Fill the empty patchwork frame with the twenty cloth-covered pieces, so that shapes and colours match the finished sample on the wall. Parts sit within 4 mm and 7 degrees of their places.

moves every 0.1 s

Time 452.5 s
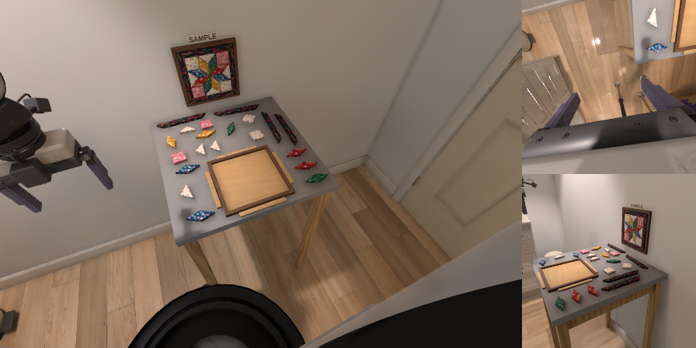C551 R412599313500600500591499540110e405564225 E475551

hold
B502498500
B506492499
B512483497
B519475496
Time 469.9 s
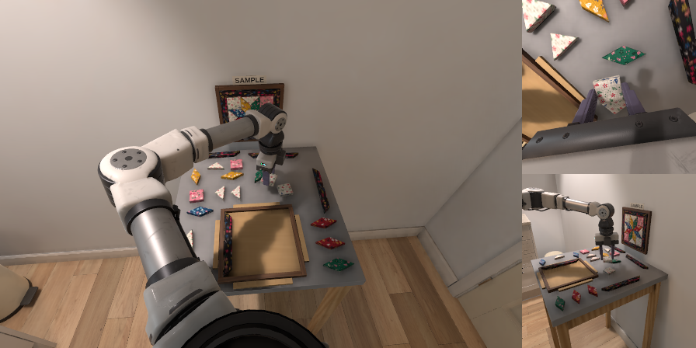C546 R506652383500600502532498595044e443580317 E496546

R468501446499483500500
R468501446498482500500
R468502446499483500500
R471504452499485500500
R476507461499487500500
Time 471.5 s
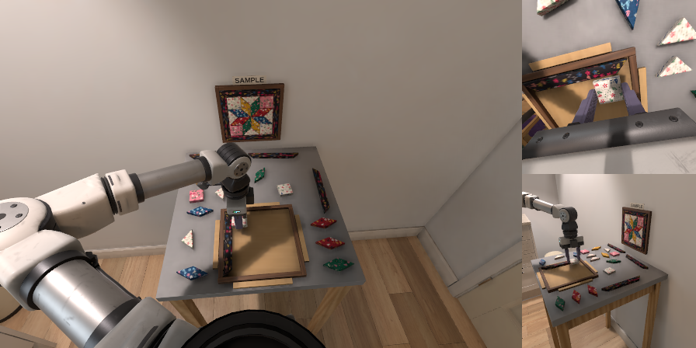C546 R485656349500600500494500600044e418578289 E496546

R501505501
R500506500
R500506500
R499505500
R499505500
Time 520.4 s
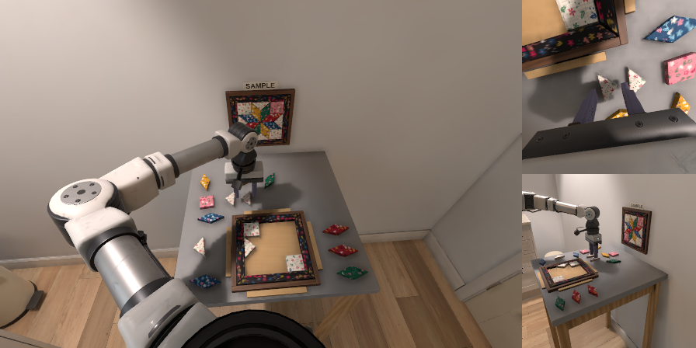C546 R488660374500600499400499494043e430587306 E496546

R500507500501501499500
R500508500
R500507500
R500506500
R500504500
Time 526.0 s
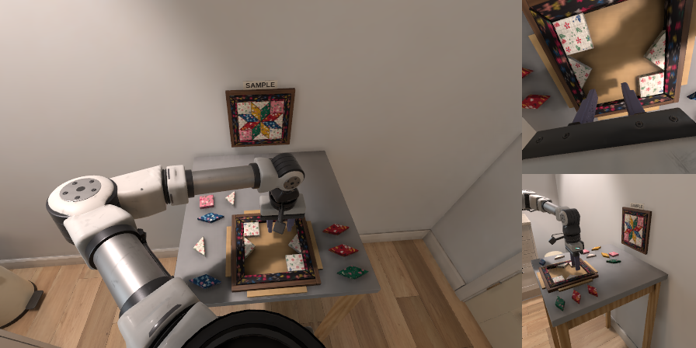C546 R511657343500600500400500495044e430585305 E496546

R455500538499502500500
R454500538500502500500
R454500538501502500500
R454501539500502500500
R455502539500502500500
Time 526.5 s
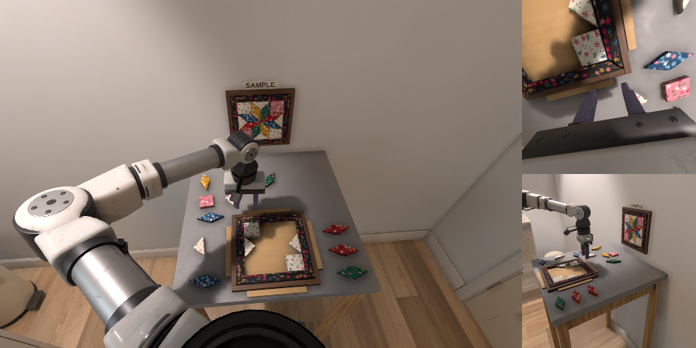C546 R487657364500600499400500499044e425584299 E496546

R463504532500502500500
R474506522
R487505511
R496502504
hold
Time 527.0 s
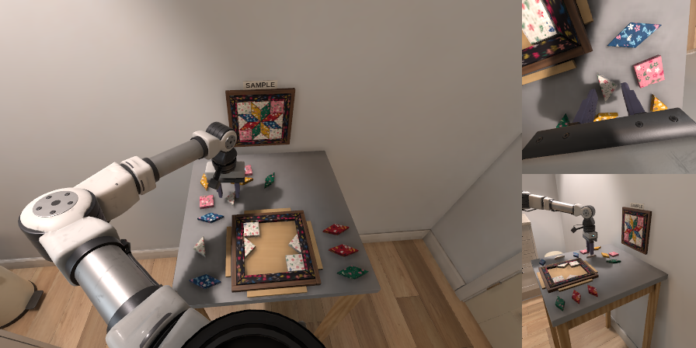C546 R475659374500600499400500501044e425585300 E496546

hold
hold
hold
R500506500500501501500
R499512500
R499511500
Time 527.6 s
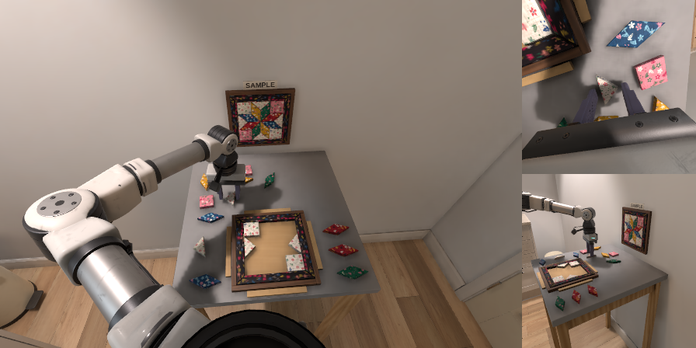C546 R475663374499600499400499501044e426586300 E496546

R500506501501500500500
hold
R500500500
hold
hold
R500500500500500500483
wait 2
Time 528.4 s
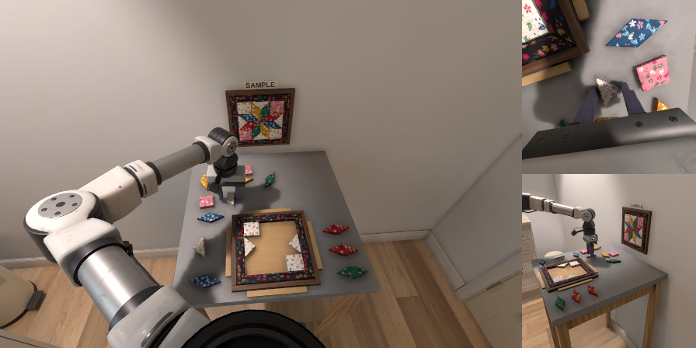C546 R475663374499600500400499501037e426587300 E496546

hold
hold
hold
R500498500500500500495
R500488499
R502479496500502500500
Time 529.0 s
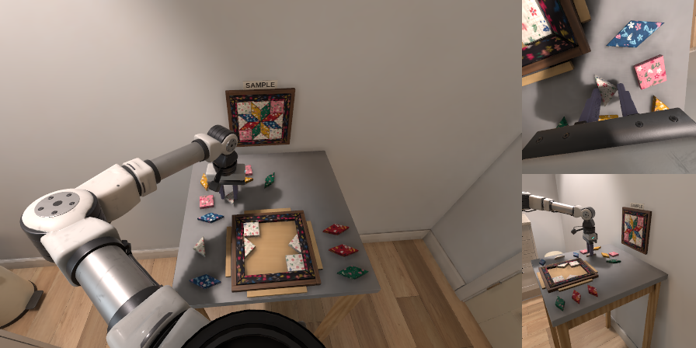C546 R475660374499600500400499502030e425586300 E496546

R509478485500510500500e494490493
R516483473499520500500e491493490
R523491460499530500500
R529497452499536500500
R531500448499537500500
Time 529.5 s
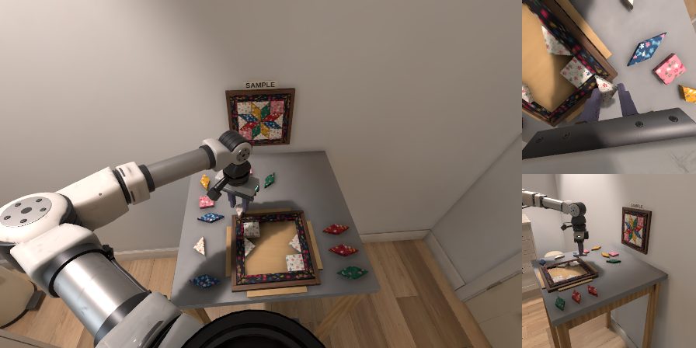C546 R486654355499600500412499548030e421581294 E496546

R531500448499538499500
R531501447499538499500
R531501447499538500500
R531502448499538500500
R531503449499537499500e505501507
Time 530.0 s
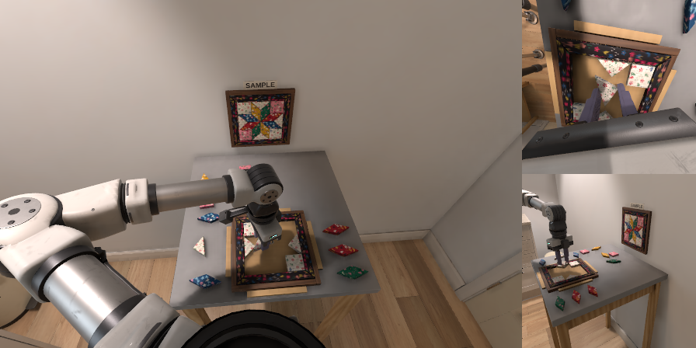C546 R502654327499600500464499593030e420579292 E496546

R526505457499531499500e504505508
R519507468499523500500
R511507482499514500500
R505505492500506500500
hold
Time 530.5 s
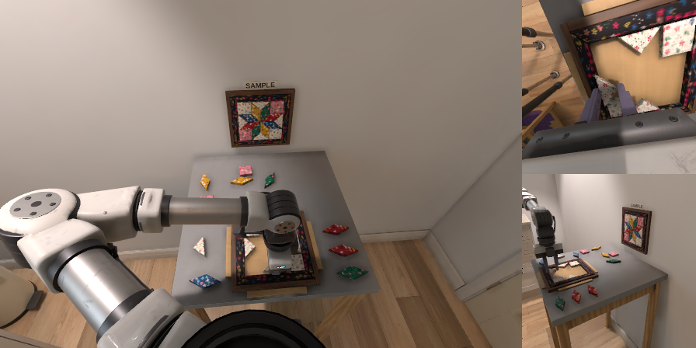C546 R509658315499600500494500600030e422581296 E496546

hold
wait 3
R500501501
R500503503501500499500
R499505503
R499505502
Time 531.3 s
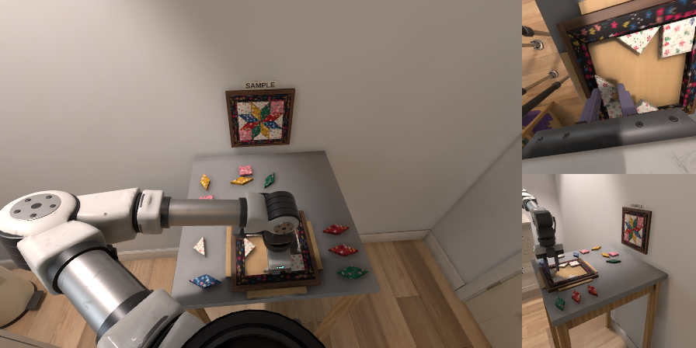C546 R509659316500600501494499600030e422582295 E496546

R500505500
R501505499
R500504499
hold
hold
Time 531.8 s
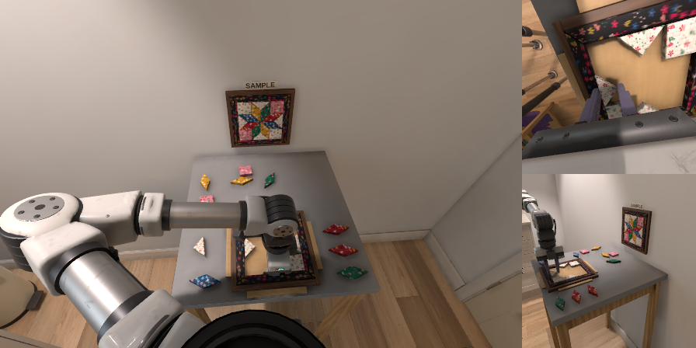C546 R509661316500600501494499600030e422583295 E496546

hold
R500500500500500500527
hold
hold
hold
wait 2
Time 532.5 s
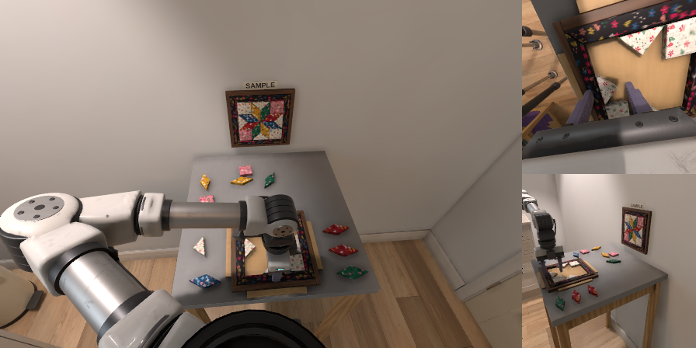C546 R509661316500600501494499600057e422583295 E496546

R500497500
R500491500
R495489505500504500500
R485494515500512500500
R474499527500521500500
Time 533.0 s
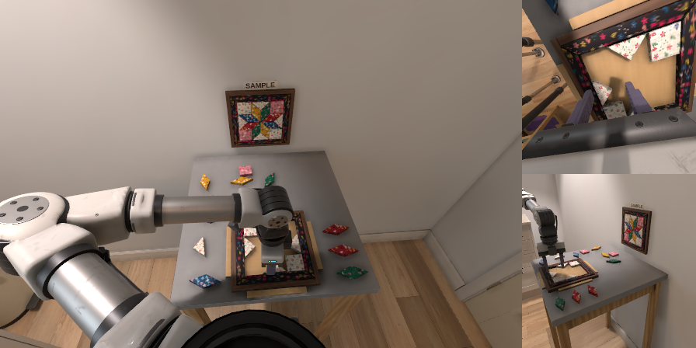C546 R505658320500600501506499600057e421580293 E496546

R465500536500528500500
R460500541500531500500e492494482
R459500542500532500500
R460500543500533500500
R459500543500533501500
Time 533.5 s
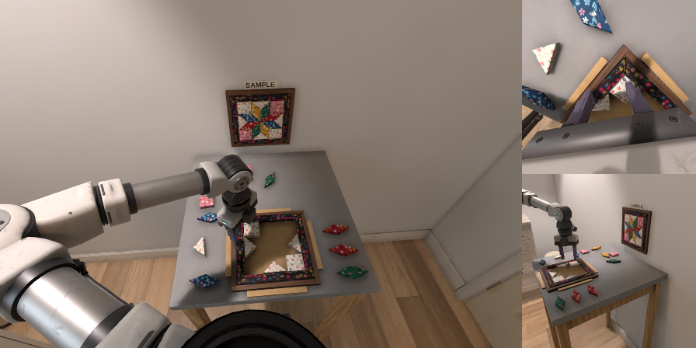C546 R484657342501600501560499580057e416576284 E496546

R459500542500533501500
R459500542500533500500
R459501542500533500500
R459502543501533501500
R464504538501530501500
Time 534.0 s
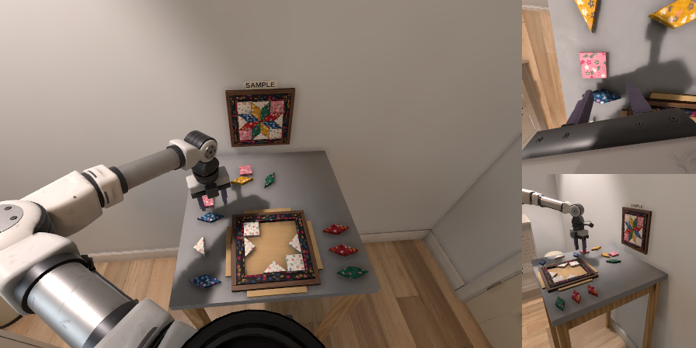C546 R462658365501600500595499533057e418577287 E496546

R474505527501522500500
R485505516501513500500
R493503507
R499501502500502501500
hold
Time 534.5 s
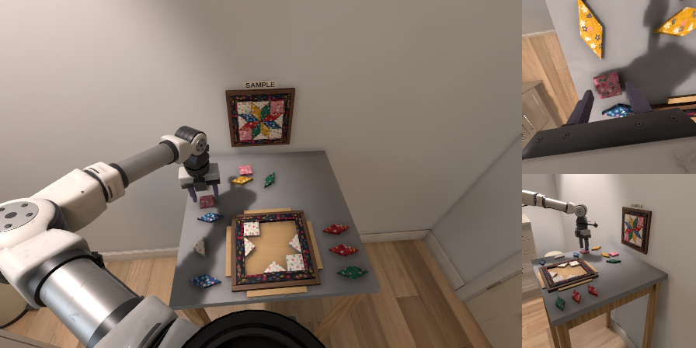C546 R456659371501600500599499516057e419579290 E496546

hold
hold
R499506500
R499512501501499500500
R500511501
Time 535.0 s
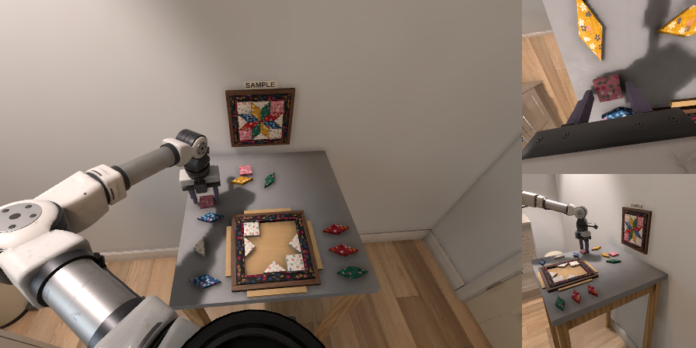C546 R456663371501600501599499517057e419581290 E496546

R500506500
hold
hold
hold
R500500500500500500483
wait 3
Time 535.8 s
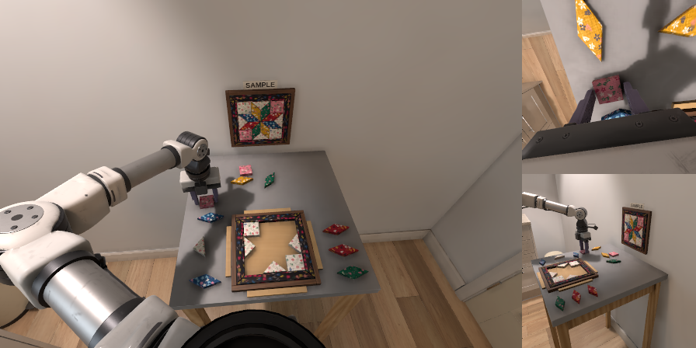C546 R456663371500600501599499517045e419581290 E496546

hold
hold
R500494500500500500495
R501483499
R505477492500501500500
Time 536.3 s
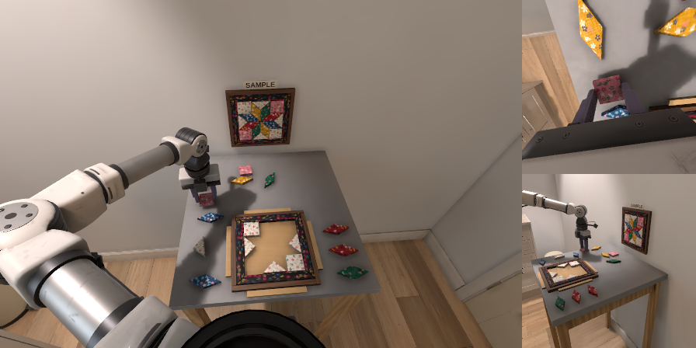C546 R457659371500600501599499517044e419580290 E496546

R514479480
R523487468499502500500
R530494458499502500500
R533499453499502500500e492495482
R535500451499503499500e493499484
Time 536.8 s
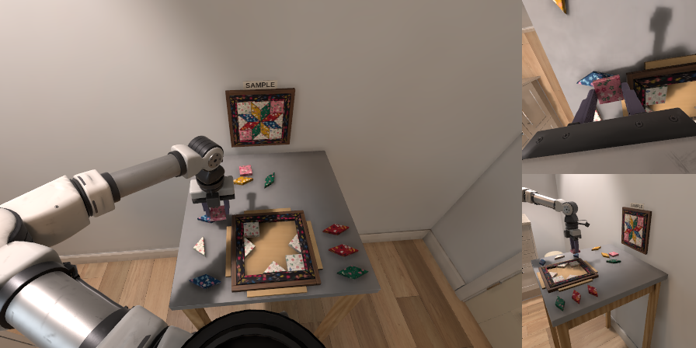C546 R470654351500600501599500513044e415574282 E496546

R535500450499503499500
R535501450500503500500
R535502450
R535502451499502500500
R531503456499503499500
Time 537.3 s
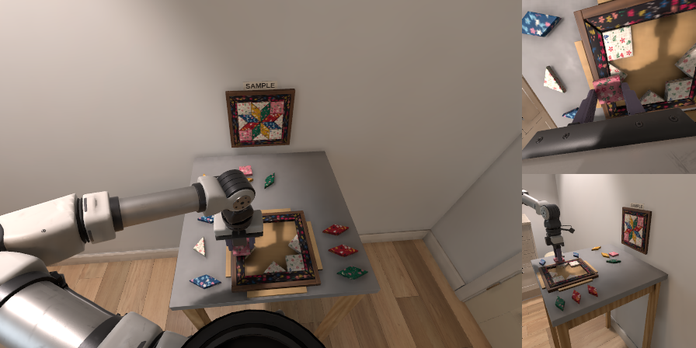C546 R489655324500600501600500508044e414572277 E496546

R525506465
R517507477
R509506488
R503504495
R501502499500501500500
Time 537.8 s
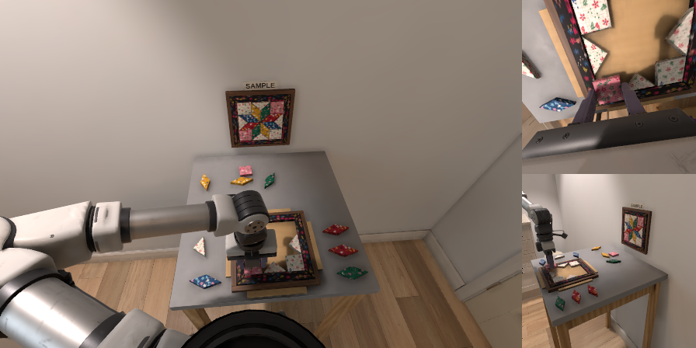C546 R495658315501600501600499507044e414574279 E496546

hold
hold
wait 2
R500500501
R501502503
R501504503500500501500
